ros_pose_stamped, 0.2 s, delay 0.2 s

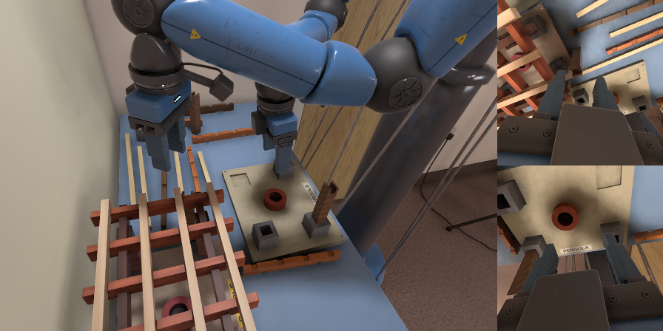R 289 42 903, -15 0 -99, 0 -100 0, 66. L 509 88 985, 0 0 -100, -58 -82 0, 40. Base. Camera 515 464 1299, -27 -69 -68, -95 30 8
right_pose: {position: {x: 0.2891, y: 0.0425, z: 0.9028}, orientation: {x: -0.997, y: 0.001, z: 0.073, w: 0.002}}
right_gripper: {position: 0.0660}
left_pose: {position: {x: 0.5091, y: 0.0880, z: 0.9847}, orientation: {x: -0.953, y: 0.303, z: 0.000, w: 0.001}}
left_gripper: {position: 0.0398}
base: {forward: 0.0000, left: 0.0000, turn_left: 0.000}

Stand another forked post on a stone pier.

right_pose: {position: {x: 0.3001, y: -0.0344, z: 0.9620}, orientation: {x: -0.999, y: 0.001, z: 0.036, w: -0.001}}
right_gripper: {position: 0.0540}
left_pose: {position: {x: 0.5133, y: 0.0205, z: 1.0057}, orientation: {x: -0.953, y: 0.303, z: -0.030, w: -0.009}}
base: {forward: 0.0001, left: 0.0000, turn_left: 0.000}
